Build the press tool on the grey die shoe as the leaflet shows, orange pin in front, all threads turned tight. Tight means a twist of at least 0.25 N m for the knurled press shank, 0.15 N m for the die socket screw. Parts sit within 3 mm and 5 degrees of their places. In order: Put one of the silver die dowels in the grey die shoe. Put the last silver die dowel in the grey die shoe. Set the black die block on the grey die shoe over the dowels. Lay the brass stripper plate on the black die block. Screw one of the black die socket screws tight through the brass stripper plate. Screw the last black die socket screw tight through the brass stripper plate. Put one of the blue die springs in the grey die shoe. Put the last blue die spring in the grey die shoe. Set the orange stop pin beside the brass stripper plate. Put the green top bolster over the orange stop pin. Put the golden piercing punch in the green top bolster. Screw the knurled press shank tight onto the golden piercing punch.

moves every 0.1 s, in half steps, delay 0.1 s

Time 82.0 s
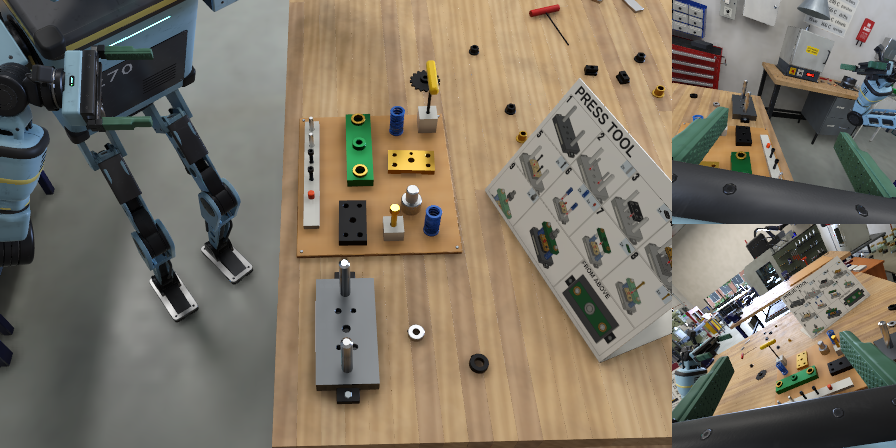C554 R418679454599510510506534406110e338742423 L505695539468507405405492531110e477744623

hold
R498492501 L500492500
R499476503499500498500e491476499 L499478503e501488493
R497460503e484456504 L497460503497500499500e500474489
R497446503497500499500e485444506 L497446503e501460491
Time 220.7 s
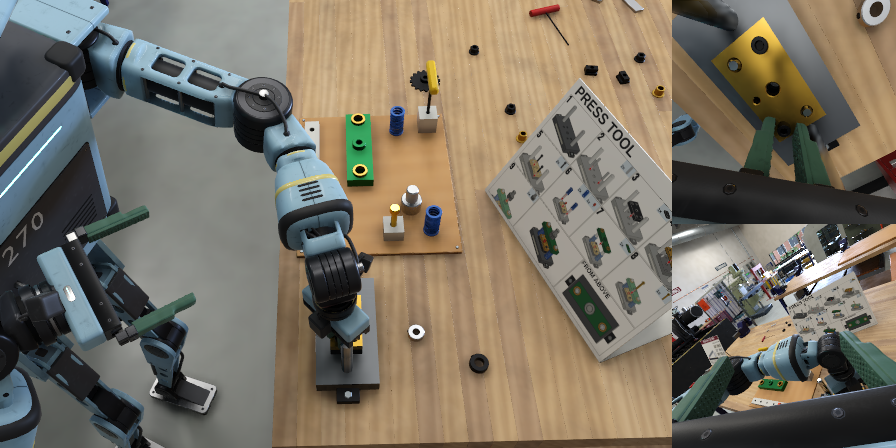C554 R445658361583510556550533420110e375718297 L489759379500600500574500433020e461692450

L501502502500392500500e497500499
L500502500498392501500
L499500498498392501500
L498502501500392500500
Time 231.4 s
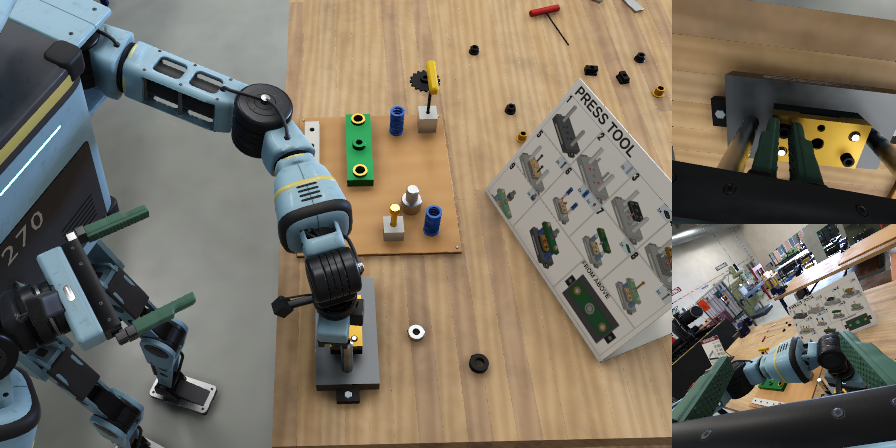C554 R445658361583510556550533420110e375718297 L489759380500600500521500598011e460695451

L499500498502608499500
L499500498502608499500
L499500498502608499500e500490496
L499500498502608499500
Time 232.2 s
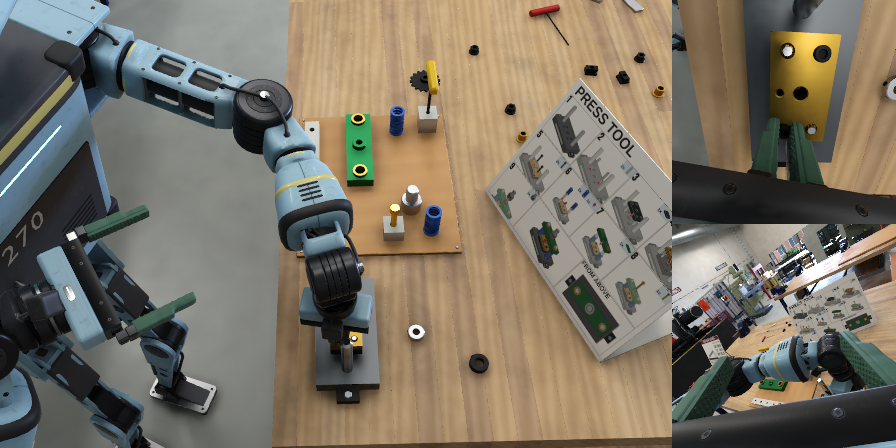C554 R445658361583510556550533420110e375718297 L489759380500600500596500472012e460693451

L498500496500610500500
L498500496502608499500
L497500499502608499500
L497500499500610500500e502494499
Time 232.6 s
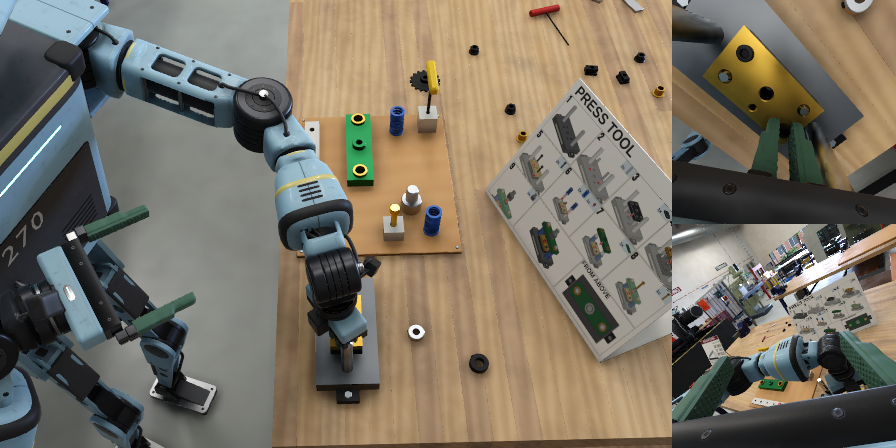C554 R445658361583510556550533420110e375718297 L489759380500600500545500411011e461692450

L497500499501608502500
L499500498502610499500
L499500498500602500500
L499500498500566500500
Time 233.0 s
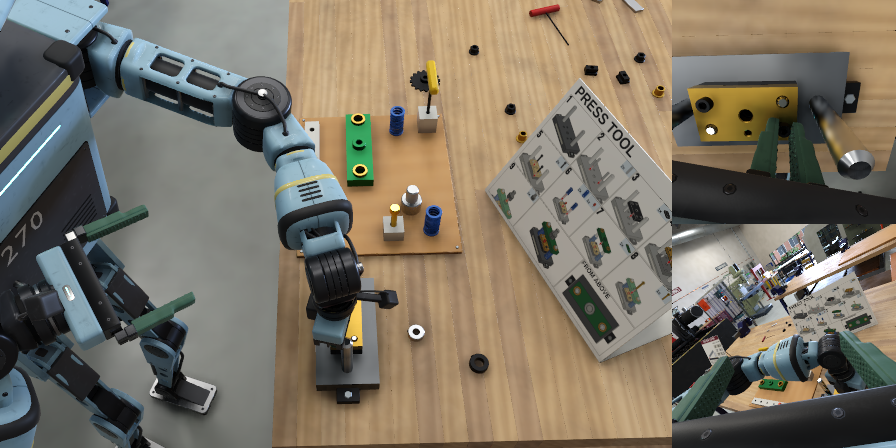C554 R444658361583510556550533420110e375718297 L489759380500600500466500406013e461691450

hold
hold
hold
L499500498500500500510
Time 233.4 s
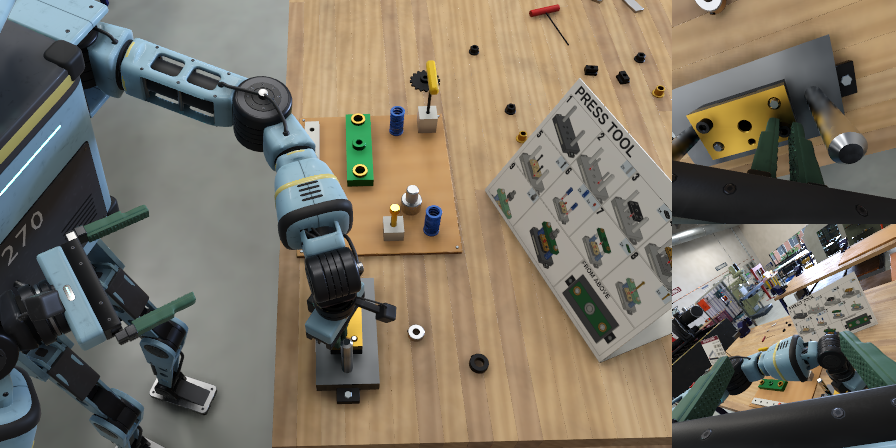C554 R445658361583510556550533420110e375718297 L489759380500600500449500414012e461691450

L499500498500500500508
hold
hold
hold
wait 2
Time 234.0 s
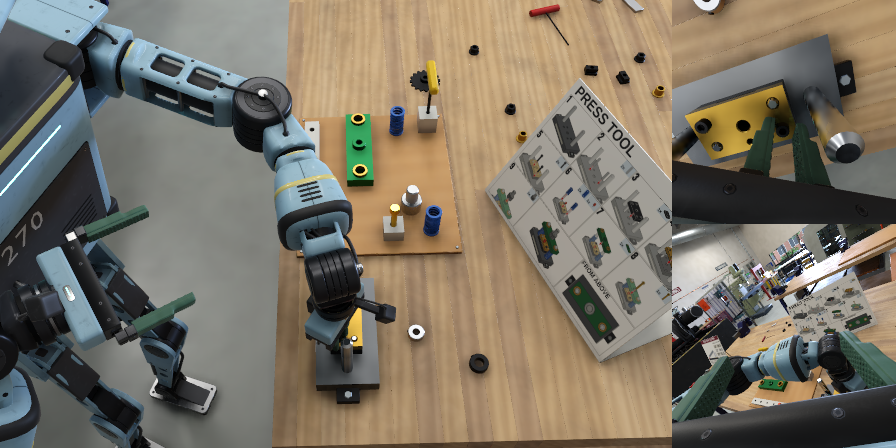C554 R445658361583510556550533420110e375718297 L489759379500600500449500414020e461691450

L504484505499498498500
L510468515496494495500e513476527
L523458540494490490500
L535458564493486488500
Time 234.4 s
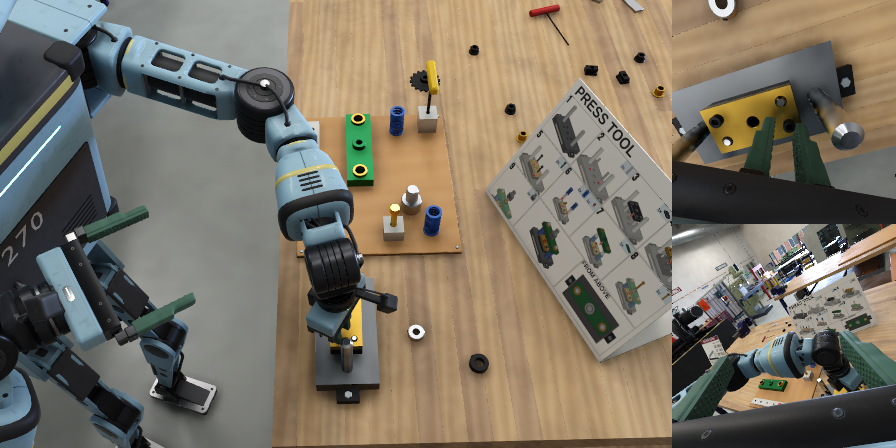C554 R444658361583510556550533420110e375718297 L491755382503600498451500413020e462689453

L541462580492484486500
L545468590491484484538
L542476593492484481500e504482600
L540480594492484481500e497482598
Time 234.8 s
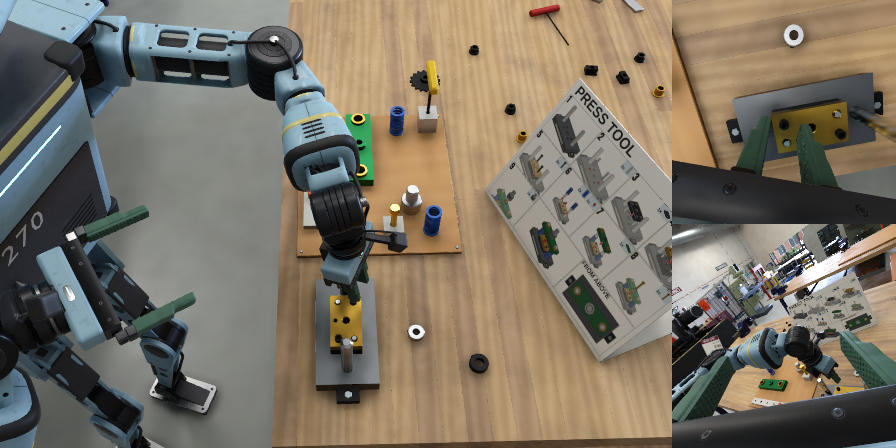C554 R445658361582510556550533420110e375718297 L500747400516599493462500407036e465684473

L539482596493484483500
L538484599495484483500
L537486602495482483500
L535488602495482483500
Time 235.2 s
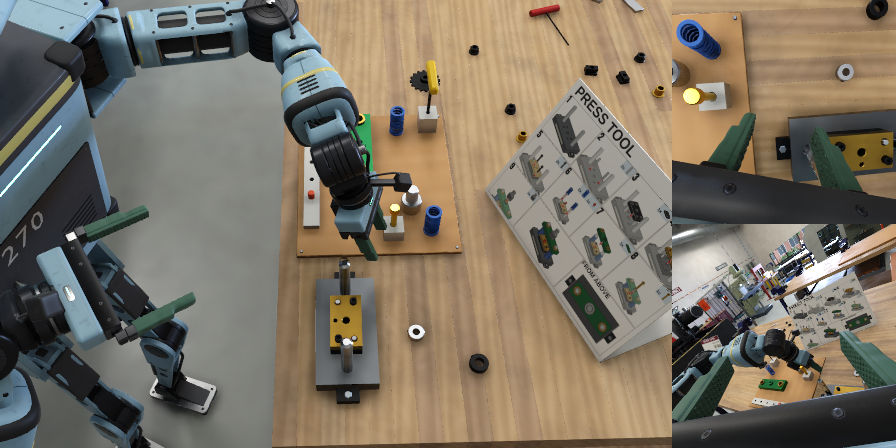C554 R445658361582510556550533420110e375718297 L508743422530595492474500403058e463682495

L532490601497484482500
L531492602499484481500e465494579
L528494605498482479500e462494576
L525494604497482482500e458498571
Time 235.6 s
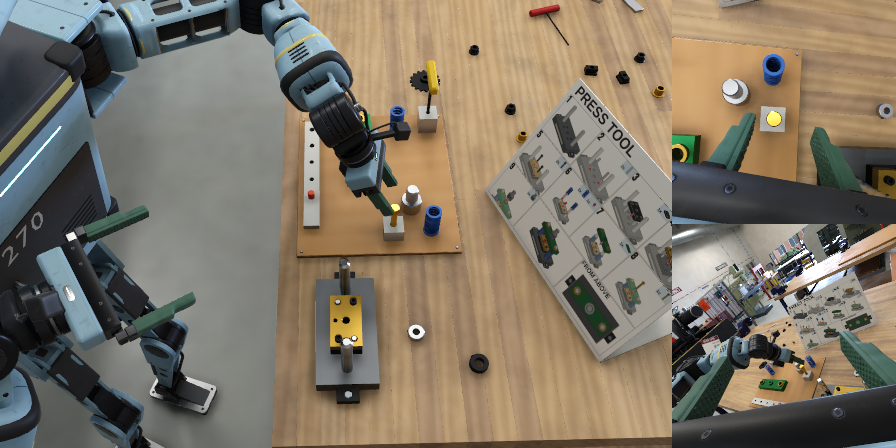C554 R445658361582510556550533420110e375718297 L515741444544589494487500401058e456681513

L526494606499484481500e454500568
L523496605501484480500
L520502606501482480500
L520500606501482480500
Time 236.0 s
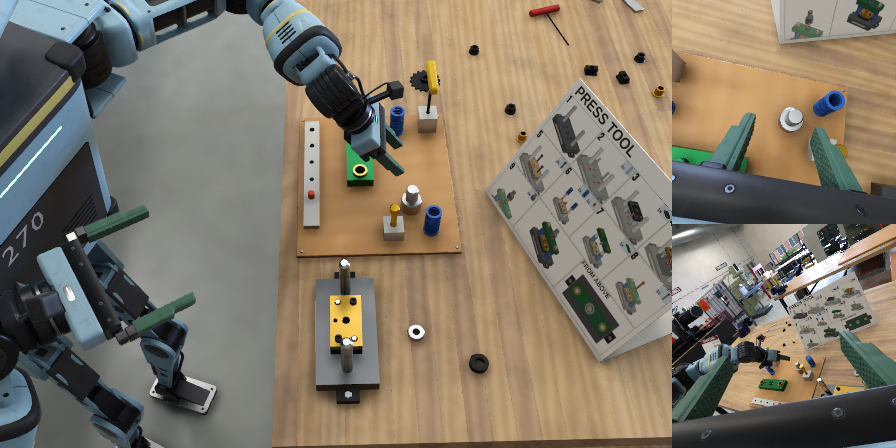C554 R445658361582510556550533420110e375718297 L520740468558582500500500400058e446681528

L515504606501484480500
L512508609501484480500
L509510608502482480500
L509514607503482481500
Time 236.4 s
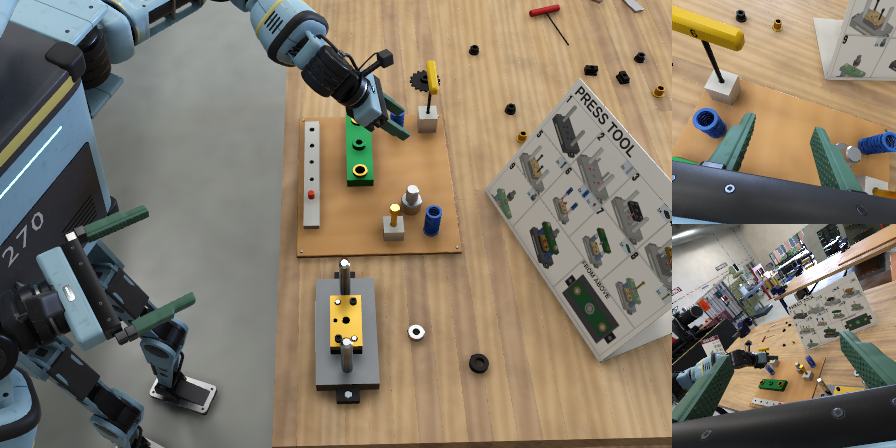C554 R444658361582510556550533420110e375718297 L523741492569572509513500401058e435682539

L506524599503484481500
L503532587504486483500
L499534556504490488500
L499532529501492493500
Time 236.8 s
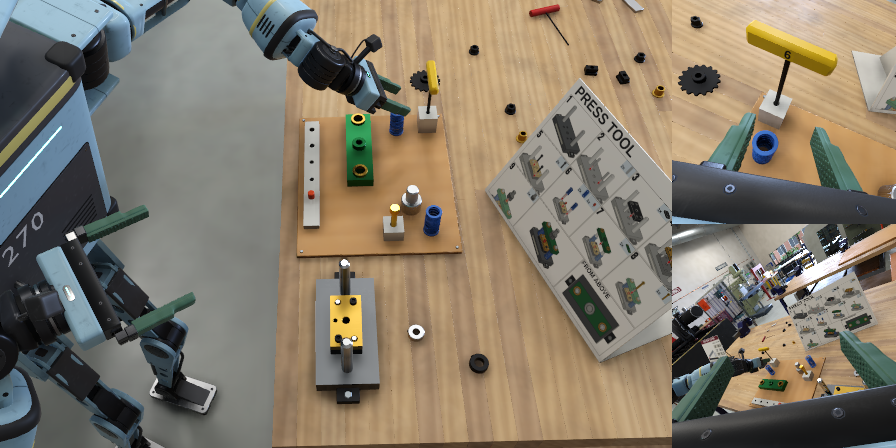C554 R444658361583510556550533420110e375718297 L524747512576562519525500403058e427682545

L499520509500496496500
L501508502
hold
L500500500
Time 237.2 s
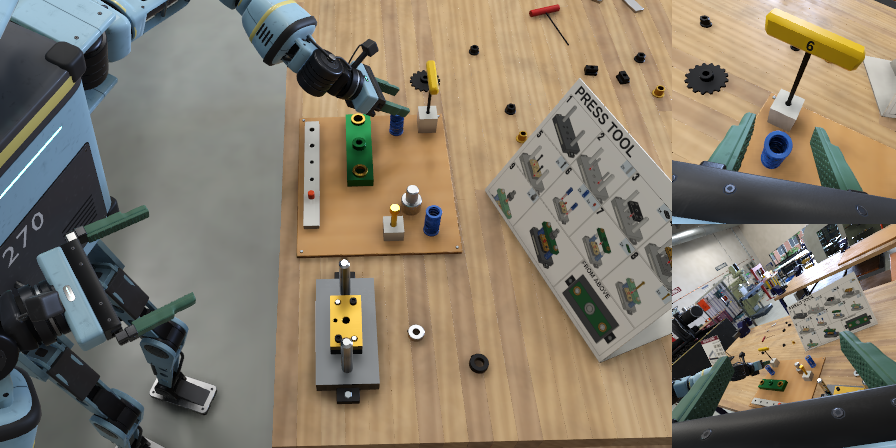C554 R445658361583510556550533420110e375718297 L524750514577560521527500404058e427683545

L500502500
L502512499
L503522501
L503530501
L502534499
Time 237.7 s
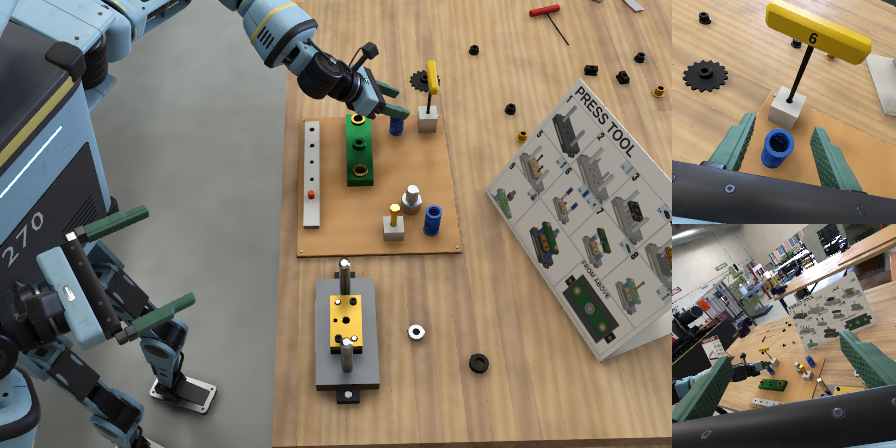C554 R445658361583510556550533420110e375718297 L524753514577560521527500404058e428684544

L499532498
L500526500
L500516500
hold
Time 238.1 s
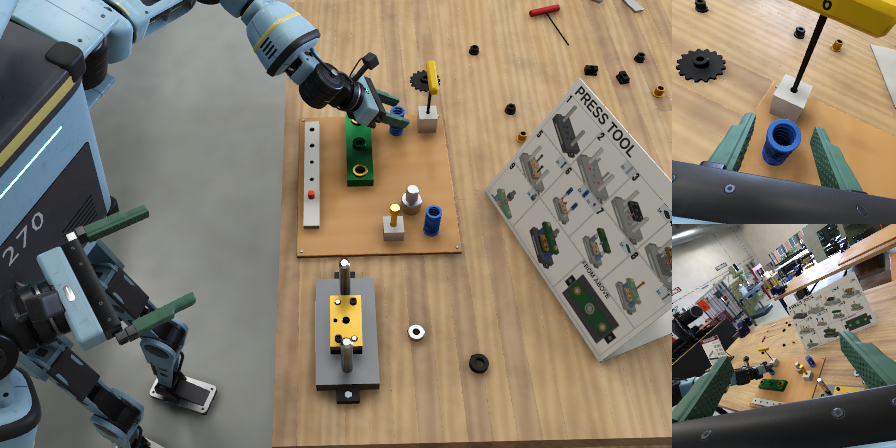C554 R445658361583510556550533420110e375718297 L525760514577560521527500404058e430686543

hold
L500500500500500500460
L500500500500500500460
L500500500500500500460
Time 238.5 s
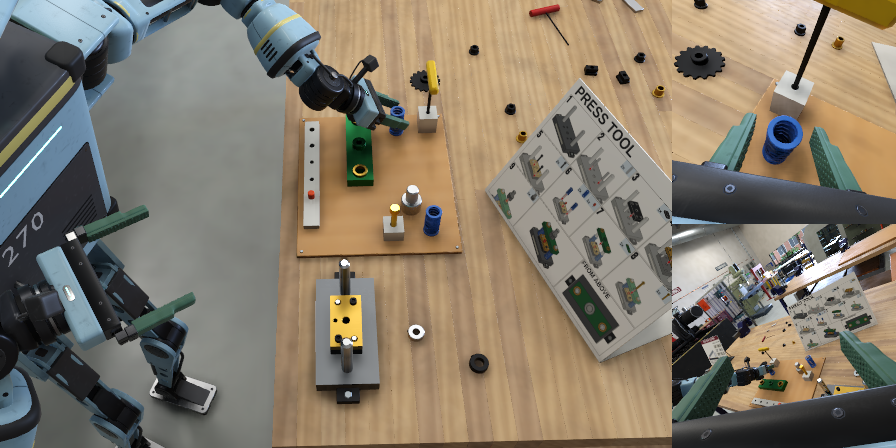C554 R444658361583510556550533420110e375718297 L525760514577560521527500404049e430686542

L500500500500500500465
hold
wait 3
L498484496500502500500
L497466488500506500500
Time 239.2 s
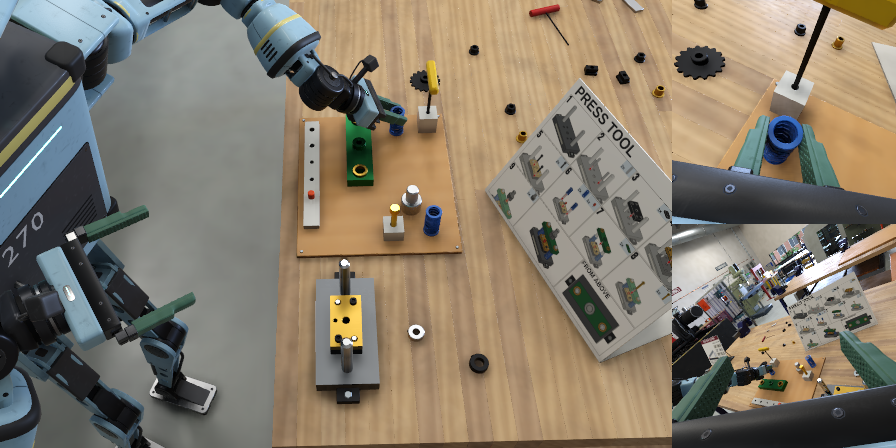C554 R445658361583510556550533420110e375718297 L524760514577560521527500404031e430686542

L490450465500512500500
L482444440500516500500
L478444420500518500500
L475452411500520500500
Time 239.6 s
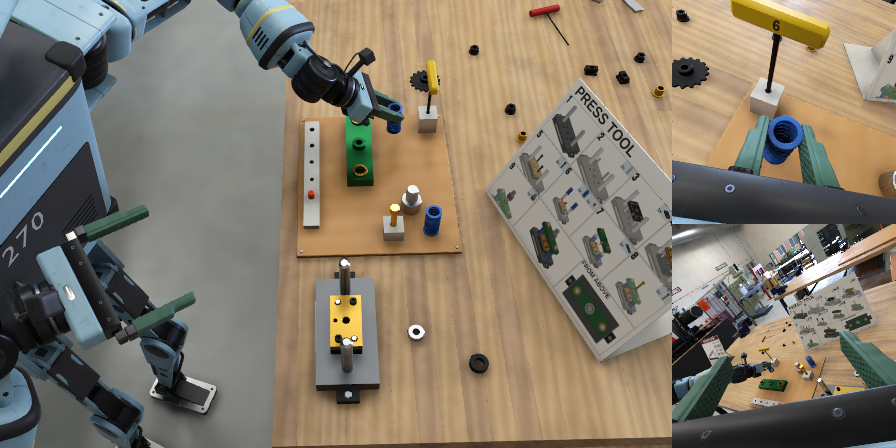C554 R444658361583510556550533420110e375718297 L522749504579560513517500401031e427684545

L476458408500520500500e510490494
L475460407500520500500
L474462405500520500500
L471468402500522500500
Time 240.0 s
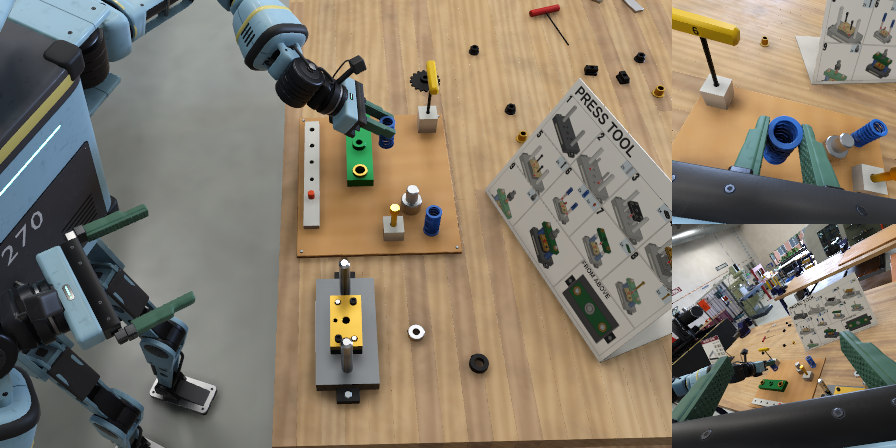C554 R444658361583510556550533420110e375718297 L516740484580560501502500400031e429682543

L473468401500522500500
L473470403500520500500
L473470401500520500500e538496467
L473472401500520500500
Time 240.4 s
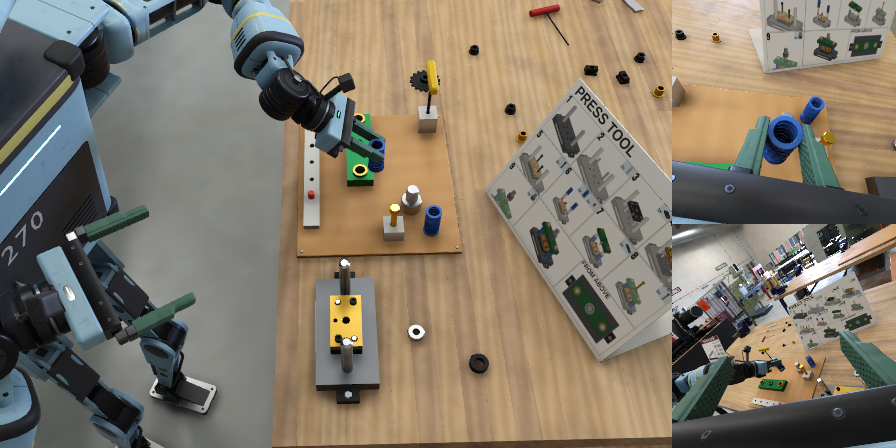C554 R445658361583510556550533420110e375718297 L510733462579560489486500401031e435683539

L472474399500522500500
L470476400500522500500
L470476400499520498500
L473480401500520500500e546496443
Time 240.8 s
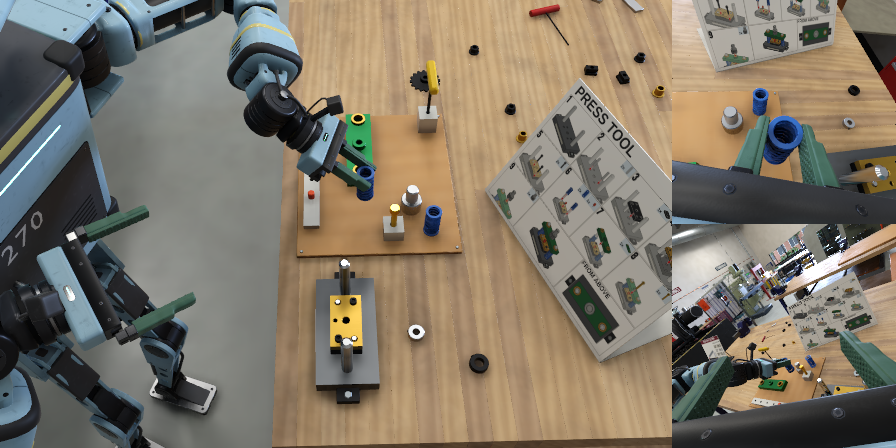C554 R445658361583510556550533420110e375718297 L504727440576560476470500405031e445682530

L471482397500522500500e544492439
L473484401500520500500
L472486404500520500500
L473498412500518500500
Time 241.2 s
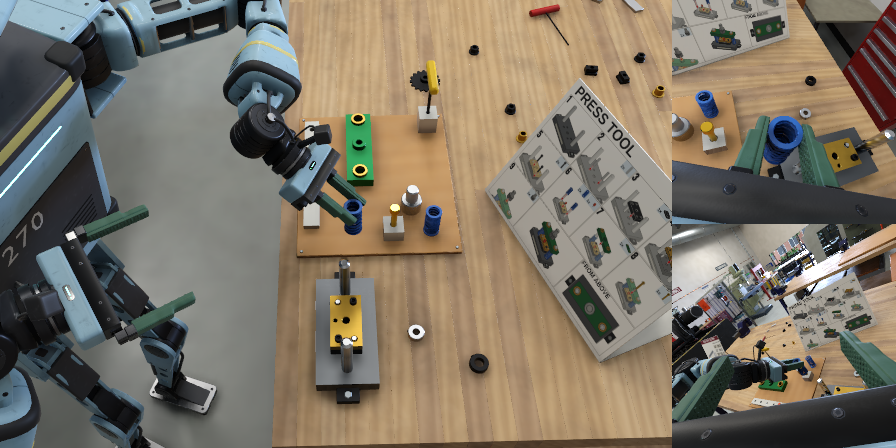C554 R444658361583510556550533420110e375718297 L498724418572560465456500410031e454681516

L483508436499514498500
L489516463500508500500
L495512487498504501500
L499504498
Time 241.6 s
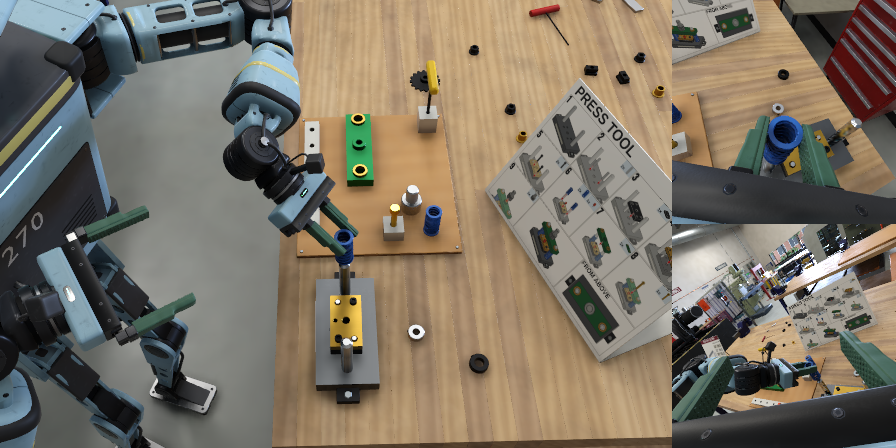C554 R445658361583510556550533420110e375718297 L494726406568560459448500414031e459683506

hold
hold
L499508503
L500518504
L499522503
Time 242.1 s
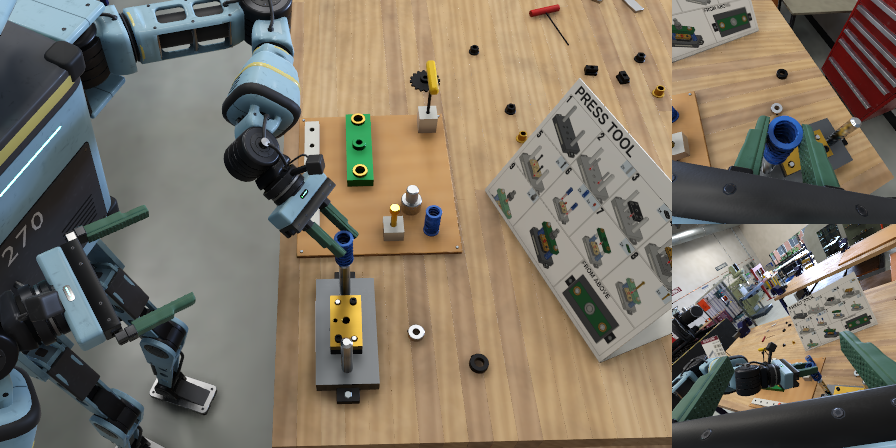C554 R445658361583510556550533420110e375718297 L494727406568560458448500415031e459684506

L501520502
L500524500
L500532500
L501548502
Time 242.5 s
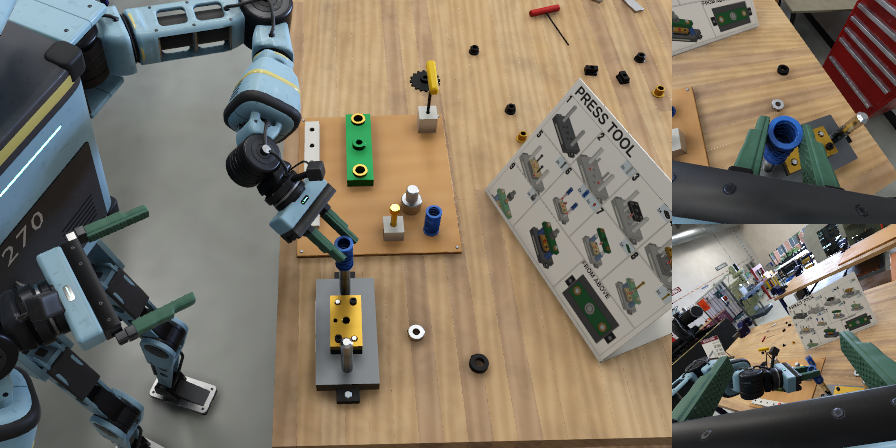C554 R444658361583510556550533420110e375718297 L494731406568560458448499415031e459686506

L501558502502500499500
L501566502
L501566502e498528490
L501560502
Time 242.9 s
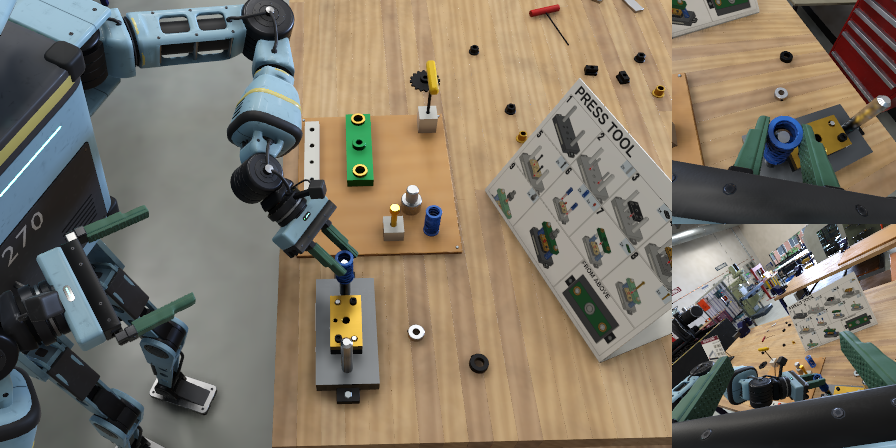C554 R444658361583510556550533420110e375718297 L494743406568560458448499415031e458693505

L501550502
L499538503
L501522502
L501510502
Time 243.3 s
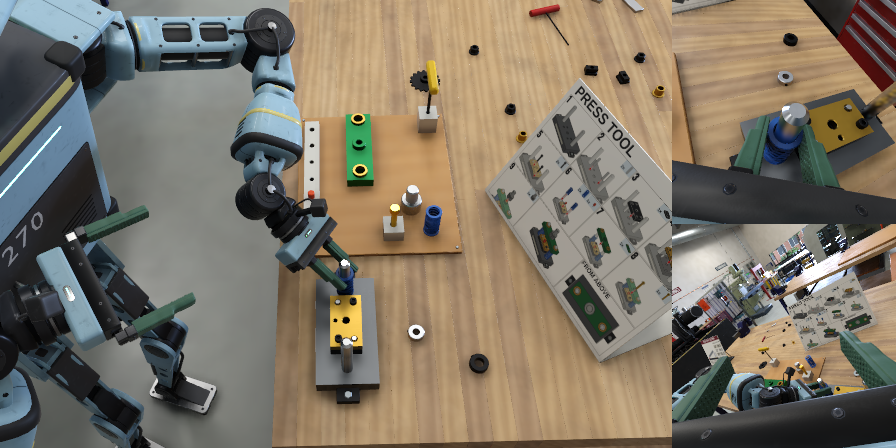C554 R445658361583510556550533420110e375718297 L494755406568560458448499415031e458698504

hold
hold
L501504502503500501511
hold
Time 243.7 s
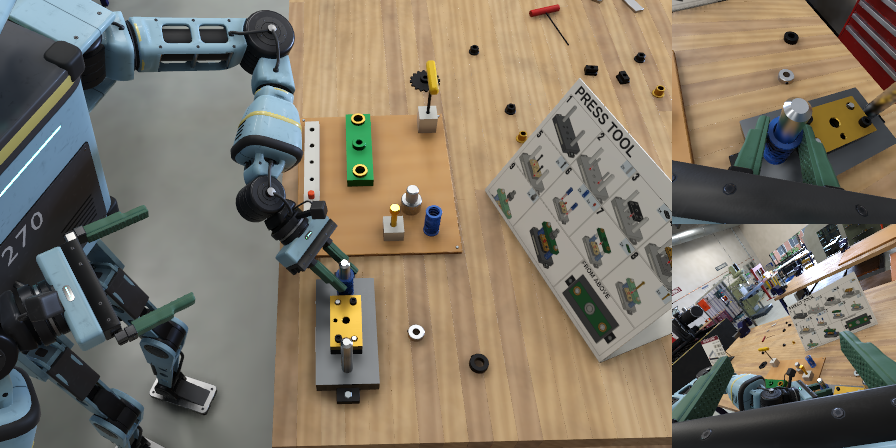C554 R444658361583510556550533420110e375718297 L494756406568560458448500415031e457699503

hold
hold
L500496500
L500484500
L500468500
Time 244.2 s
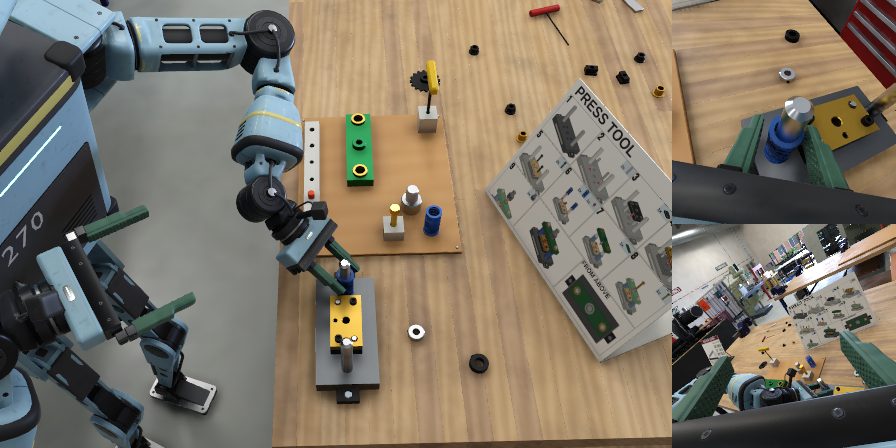C554 R444658361583510556550533420110e375718297 L494756407568560458448500415042e458698503

L500444500
L501426502
L517426515502500504500
L537436532504502509504
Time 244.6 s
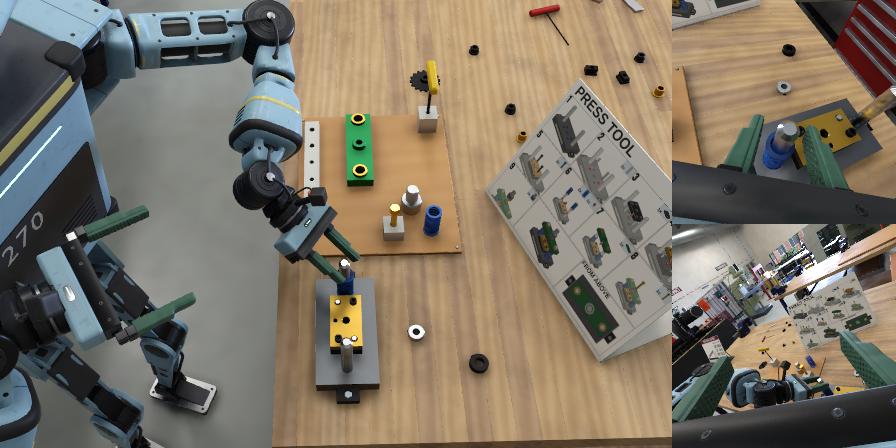C554 R445658361583510556550533420110e375718297 L495744407568560458448500415042e458693505

L556458546506502510500
L566482557506502510500
L571500562506502510500
L571508562506504510500
